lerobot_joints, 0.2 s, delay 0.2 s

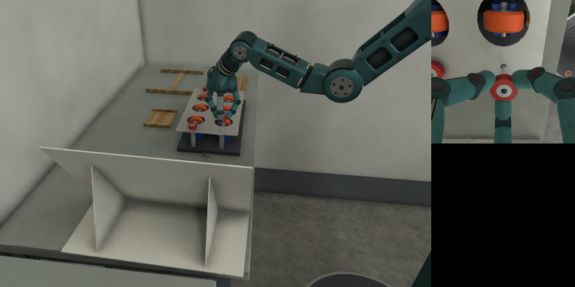R joints -32 31 78 -11 -71 -164, 546 263 135, 0 0 -100, -96 -26 0, 22, tips 0 -18 151, 16 9 151, -17 10 152. Torso joints 811. Base. Camera -176 830 632, 67 -50 -55, -60 -80 1
{"j1.pos": -31.5, "j2.pos": 31.3, "j3.pos": 78.1, "j4.pos": -11.0, "j5.pos": -70.9, "j6.pos": -163.8, "grip.pos": 15, "thumb_x.pos": 0.0, "thumb_y.pos": -18.2, "thumb_z.pos": 151.4, "index_x.pos": 16.3, "index_y.pos": 9.4, "index_z.pos": 151.3, "middle_x.pos": -17.5, "middle_y.pos": 10.1, "middle_z.pos": 151.6, "t1.pos": 810.6, "forward.pos": 0.0, "left.pos": 0.0, "turn_left.pos": 0.0}

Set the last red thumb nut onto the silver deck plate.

{"j1.pos": -31.4, "j2.pos": 30.4, "j3.pos": 73.5, "j4.pos": -11.4, "j5.pos": -65.3, "j6.pos": -162.7, "grip.pos": 5, "thumb_x.pos": -1.0, "thumb_y.pos": -5.2, "thumb_z.pos": 145.4, "index_x.pos": -2.6, "index_y.pos": 1.4, "index_z.pos": 141.3, "middle_x.pos": 2.4, "middle_y.pos": -1.9, "middle_z.pos": 139.7, "t1.pos": 810.5, "forward.pos": 0.0, "left.pos": 0.0, "turn_left.pos": 0.0}
